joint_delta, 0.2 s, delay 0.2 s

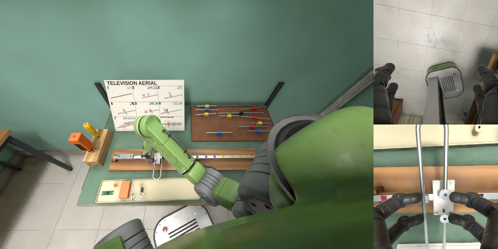R joints -27 -10 41 86 108 162 68, 419 -25 78, 0 1 -100, 41 91 1, 39, tips 19 -27 131, 18 28 131, -18 27 131, -18 -27 131. L joints 100 -37 88 62 62 -150 125, 20 541 134, 0 0 -100, 96 -28 0, 126, tips 18 74 147, 18 -74 147, -18 -74 147, -18 74 147. Torso joints 782. Base. Head -25 55. Camera 97 -29 758, 52 -24 -82, -42 -91 0

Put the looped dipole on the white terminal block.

R499494498491553442554485t500506497i500492498m500492497r500507498 L500505486509500500500500 T503 B500500500
